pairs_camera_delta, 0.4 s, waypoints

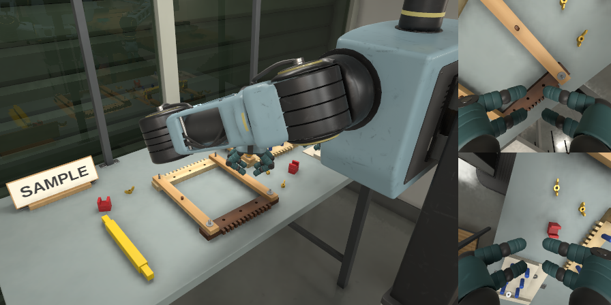R 264 -14 1086, -1 86 51, -89 -24 38, 19, tips 19 -18 109, 19 18 109, -19 18 109, -19 -18 109. L 59 61 965, -1 86 50, 99 7 -9, 19, tips 19 18 109, 19 -18 109, -19 -18 109, -19 18 109. Base. Camera 641, 1 -86 -50

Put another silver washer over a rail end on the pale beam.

R: position x=+0 y=+0 z=+0 thumb thumb_x=+0 thumb_y=+0 thumb_z=+0 index index_x=+0 index_y=+0 index_z=+0 middle middle_x=+0 middle_y=+0 middle_z=+0 ring ring_x=+0 ring_y=+1 ring_z=+0 | L: position x=+24 y=-15 z=+18 rotation rx=-0.6 ry=+48.6 rz=+27.8 grip=-1 thumb thumb_x=+0 thumb_y=+0 thumb_z=+0 index index_x=+0 index_y=+0 index_z=+0 middle middle_x=+0 middle_y=+0 middle_z=+0 ring ring_x=+0 ring_y=+0 ring_z=+0 | base forward=+0 left=+0 turn_left=+0.0
